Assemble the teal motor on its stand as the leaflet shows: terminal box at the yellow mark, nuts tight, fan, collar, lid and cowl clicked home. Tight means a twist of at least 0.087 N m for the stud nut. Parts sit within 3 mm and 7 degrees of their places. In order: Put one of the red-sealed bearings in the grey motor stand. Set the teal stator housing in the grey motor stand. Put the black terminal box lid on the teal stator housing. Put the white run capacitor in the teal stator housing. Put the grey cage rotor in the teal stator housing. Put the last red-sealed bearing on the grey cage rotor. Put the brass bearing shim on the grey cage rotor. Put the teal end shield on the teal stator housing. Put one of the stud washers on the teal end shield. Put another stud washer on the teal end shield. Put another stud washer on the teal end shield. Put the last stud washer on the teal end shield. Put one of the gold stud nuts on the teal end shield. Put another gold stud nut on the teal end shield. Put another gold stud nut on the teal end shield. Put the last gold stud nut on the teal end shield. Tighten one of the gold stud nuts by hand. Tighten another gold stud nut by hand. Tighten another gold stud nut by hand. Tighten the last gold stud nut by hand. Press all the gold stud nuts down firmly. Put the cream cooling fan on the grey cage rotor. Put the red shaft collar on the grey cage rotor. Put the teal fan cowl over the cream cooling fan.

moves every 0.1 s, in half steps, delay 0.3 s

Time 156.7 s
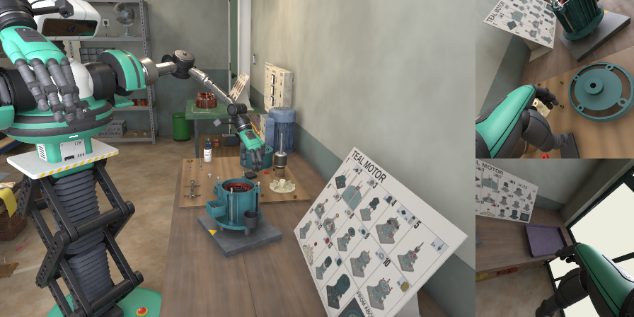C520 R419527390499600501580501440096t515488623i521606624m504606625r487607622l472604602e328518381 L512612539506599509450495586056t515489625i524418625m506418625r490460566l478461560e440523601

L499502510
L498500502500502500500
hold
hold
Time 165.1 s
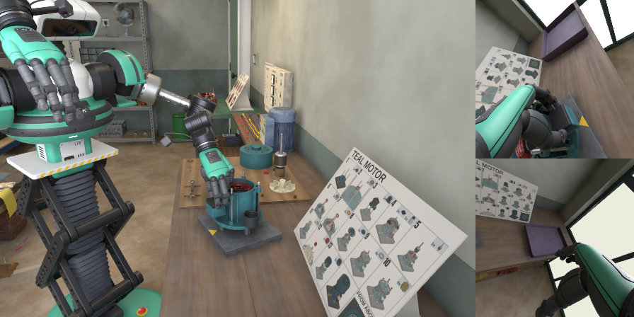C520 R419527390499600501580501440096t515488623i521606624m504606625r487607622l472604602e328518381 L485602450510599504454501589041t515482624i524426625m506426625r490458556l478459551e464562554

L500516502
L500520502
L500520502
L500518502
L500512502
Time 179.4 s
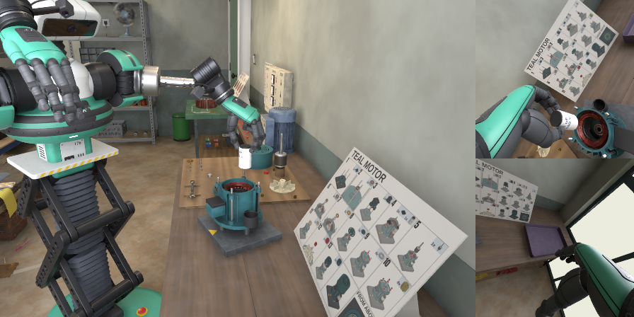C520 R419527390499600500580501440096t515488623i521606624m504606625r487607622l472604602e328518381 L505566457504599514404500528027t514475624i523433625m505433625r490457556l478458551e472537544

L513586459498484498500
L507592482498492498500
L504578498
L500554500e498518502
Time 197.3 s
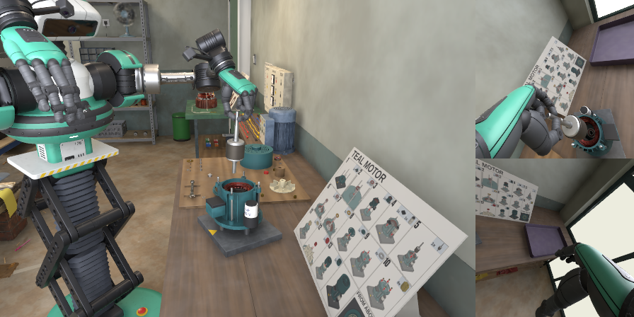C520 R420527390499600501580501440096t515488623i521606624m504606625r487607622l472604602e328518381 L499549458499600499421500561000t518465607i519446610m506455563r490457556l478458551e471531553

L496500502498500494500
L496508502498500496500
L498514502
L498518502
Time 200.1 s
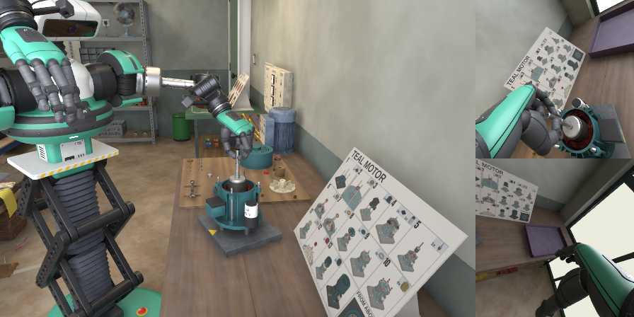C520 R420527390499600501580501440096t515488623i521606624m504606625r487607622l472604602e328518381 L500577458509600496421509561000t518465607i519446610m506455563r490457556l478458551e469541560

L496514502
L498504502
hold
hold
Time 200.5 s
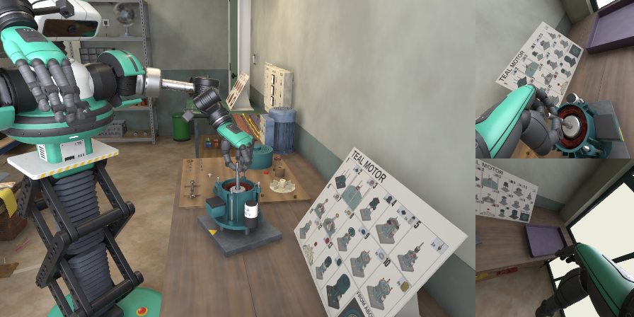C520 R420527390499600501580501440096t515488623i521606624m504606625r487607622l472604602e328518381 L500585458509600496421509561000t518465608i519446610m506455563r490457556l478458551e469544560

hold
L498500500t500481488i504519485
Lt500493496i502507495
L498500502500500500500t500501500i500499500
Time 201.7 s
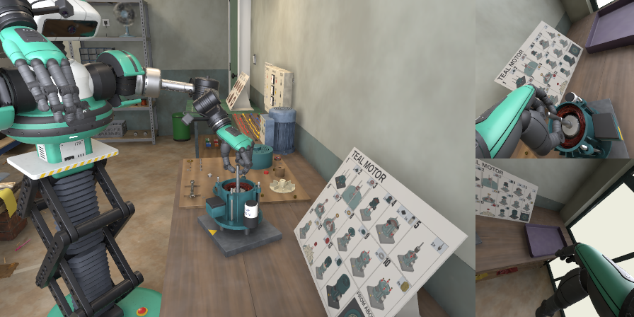C520 R419527390499600501580501440096t515488623i521606624m504606625r487607622l472604602e328518381 L500586458509600496421509561008t518471607i518440610m506455564r490458556l478459551e469544560

L500490500m500500503r500501505
L500482500i500502500m500500503l500501504
L500476500t500499500m500500502l500500502
L500476500
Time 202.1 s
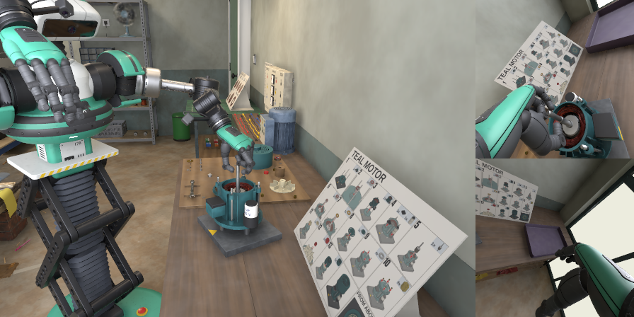C520 R419527390499600500580501440096t515488623i521606624m504606625r487607622l472604602e328518381 L500586458509600496421509560013t518473607i517433608m506457572r490460562l479460556e469544561

Lr500500501
L498496500
hold
L500498500
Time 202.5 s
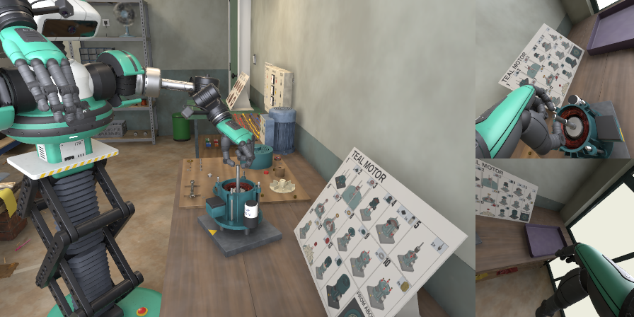C520 R419527390499600501580501440096t515488623i521606624m504606625r487607622l472604602e328518381 L500581458509600496421510560012t517472607i517434608m506457574r490460565l478461559e469543560

hold
hold
hold
L502500500
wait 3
Lt500501501i500499502
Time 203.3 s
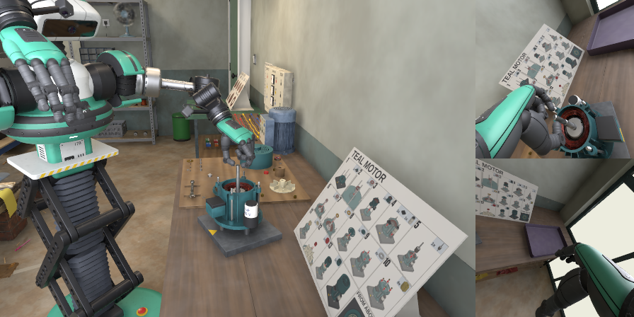C520 R419527390499600500580501440096t515488623i521606624m504606625r487607622l472604602e328518381 L500581458509600496421509561011t517472607i517434608m506457574r490460566l478461559e469543560

Lt501507509i499491511m499499512
Lt501521517i500478517m498487534
Lt500533516i504466514m499456548
Lt498532508i506474506m499442538
Lm502455517
Lt497510498i504494498m502474502
Lm502489500
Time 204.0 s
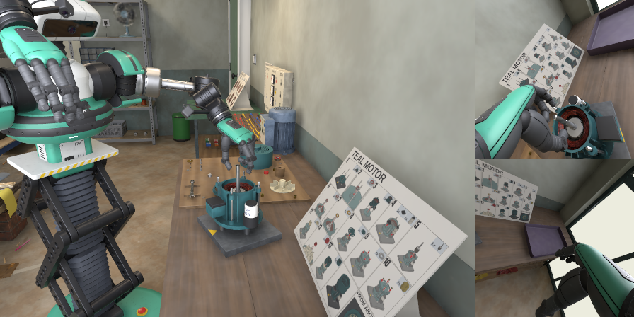C520 R419527390499600501580501440096t515488623i521606624m504606625r487607622l472604602e328518381 L500581458509600496421509561048t518491623i517411626m505445608r490460566l478461559e469543560

Lm500493500
L503500510500496500500t500494501i500504500m500509500
L510502527500490500500t500489501i500509500
L517506551500482500500t500485501i500509500m500511500
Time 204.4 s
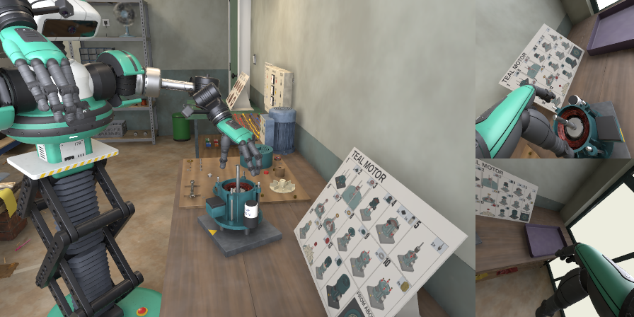C520 R419527390499600501580501440096t515488623i521606624m504606625r487607622l472604602e328518381 L500581458509600496421509561096t515512623i523397625m506396626r490460566l478461559e469543560

L523510578500472502500t500487500m500510499
L530512592500466502500t500488500i500506499m500512500e478484559
L532512598502464502500t500487500i500509500m500512500
L532512598502462502500t500494500i500510499m500511500
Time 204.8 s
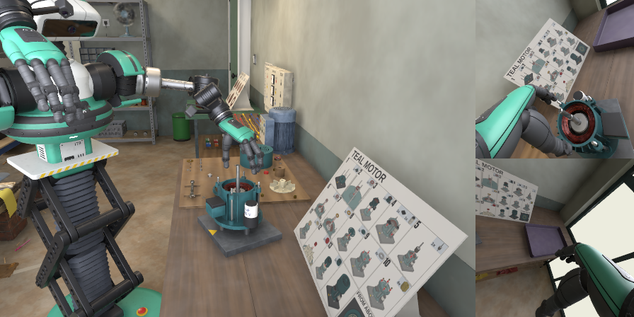C520 R419527390499600501580501440096t515488623i521606624m504606625r487607622l472604602e328518381 L502582464509600497417509554081t515502624i523407627m506405626r490460566l478461559e468543564

L534514598502462502500t500496500i500510500m500505500
L534512598500464502500t500497500i500504500m500504500
L533512600500462502500i500504500
L533512600502462502500t500498500i500501500
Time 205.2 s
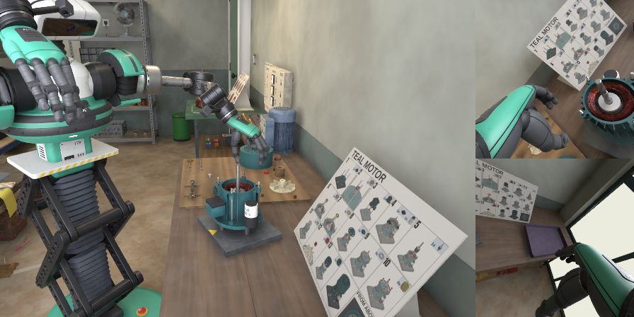C520 R419527390499600501580501440096t515488623i521606624m504606625r487607622l472604602e328517381 L509585485508600499405508530056t515487624i523416626m506419625r490460566l478461559e462540577

L533512600502464502500t501489499i500507499m500506499r500499498l501500499
L531512600500464502500t500498500i500501500m500501500r500499500l501500500
L531512600500462502500t500501500m500499500
L534512598500462502500t499504500r500500501
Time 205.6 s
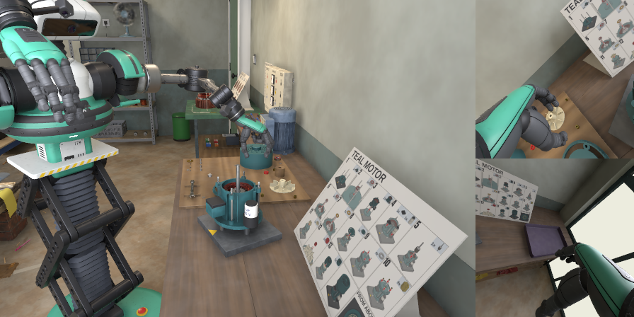C520 R419527390499600501580501440096t515488623i521606624m504606625r487607622l472604602e328518381 L516588507507600501400507502048t515485624i523422625m506422625r490460566l478461559e456536587

L534512598500464502500
L533512600500464502500
L533512600500462502500
L533512600500462502500
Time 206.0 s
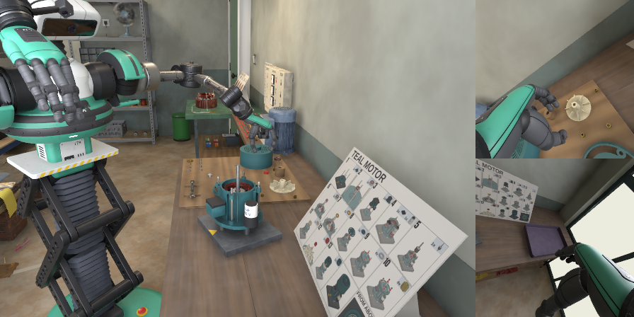C520 R419527390499600501580501440096t515488623i521606624m504606625r487607622l472604602e328518381 L523590529505600502404505474045t515483624i523423625m506423625r490459566l479460559e450533594

L533512600500462502500
L531512600500462502500
L531512600500464500500
L533512600500464500500
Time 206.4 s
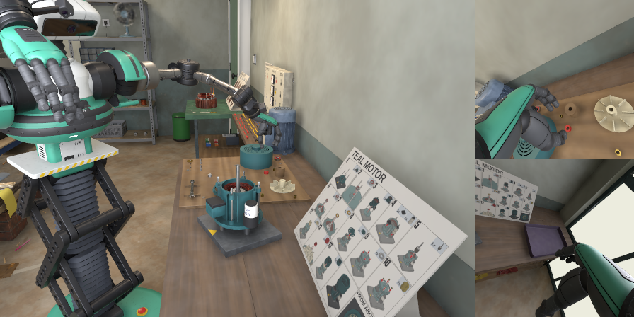C520 R419527390499600501580501440096t515488623i521606624m504606625r487607622l472604602e328518381 L531593552503600502415503448046t515483624i523423625m506422625r490460566l479460559e447531597

L533512600500462500500
L534520598500464500500
L532532594500466500500
L529548584500468500500
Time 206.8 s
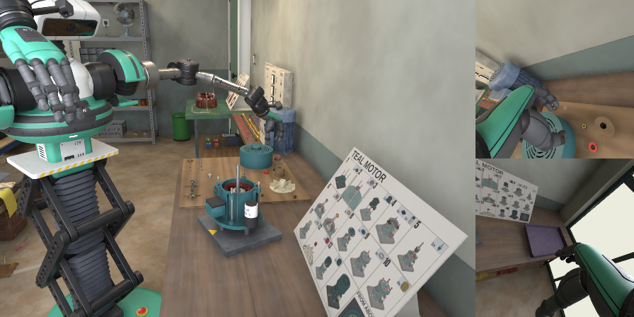C520 R419527390499600501580501440096t515488623i521606624m504606625r487607622l472604602e328518381 L538596574501600501433502426046t515483624i523423625m506422625r490460566l479460559e447531597

L522568566500474500500
L515574543500484498500e524526470
L507562520500492498500
L504538506
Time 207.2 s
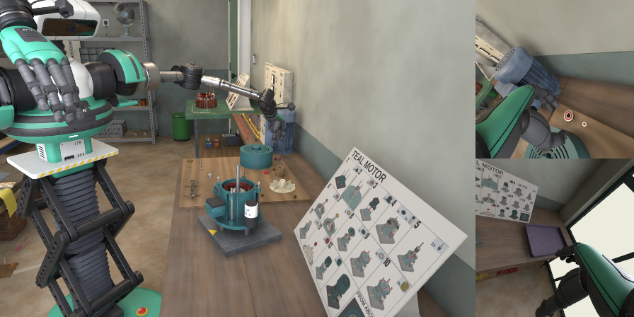C520 R419527390499600500580501440096t515488623i521606624m504606625r487607622l472604602e328518381 L544603595500600500455500411046t515483624i523423625m506422625r490460566l479460559e451535592

L500518500
hold
hold
hold
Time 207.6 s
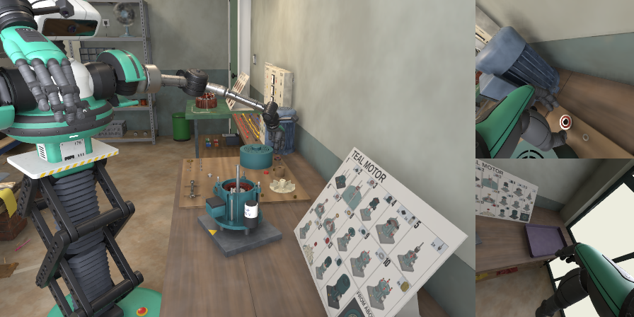C520 R420527390499600500580501440096t515488623i521606624m504606625r487607622l472604602e328518381 L546616601500600500462500408046t515483624i523423625m506422625r490460566l479460559e456540587

L498512500
L498524502
L500530500
L500530500
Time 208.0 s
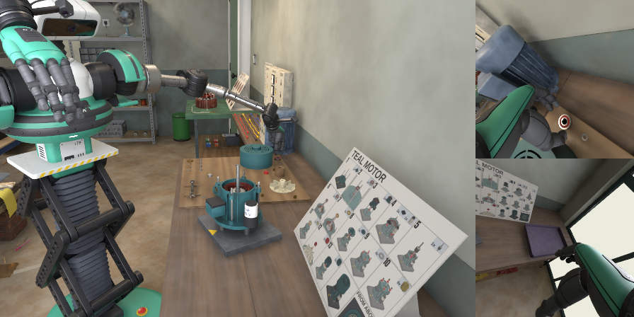C520 R419527390499600500580501440096t515488623i521606624m504606625r487607622l472604602e328518381 L546617601500600500462500408046t515483624i523423625m506422625r490460566l479460559e456541587

L500524500
L500516500
L498508500
L498502500
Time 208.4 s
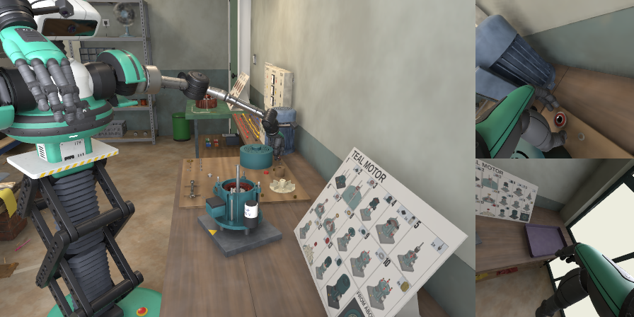C520 R419527390499600500580501440096t515488623i521606624m504606625r487607622l472604602e328518381 L546624601500600500462500408046t515483624i523423625m506422625r490460566l479460559e457543585

hold
hold
Lt500495500i500505500m500505500
hold
Li500505500m500505500
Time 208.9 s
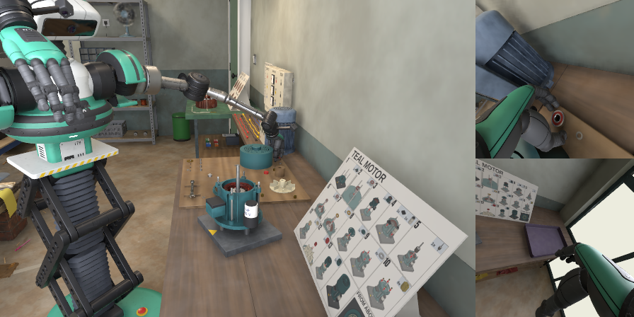C520 R419527390499600500580501440096t515488623i521606624m504606625r487607622l472604602e328518381 L546625601500600500462500408046t515483624i523423625m506422625r490460566l479460559e457544584

Lt500496500i500505500m500505500
Li500505500m500505500
Lt500497500i500505500m500505500
Lt500497500i500505500m500505500
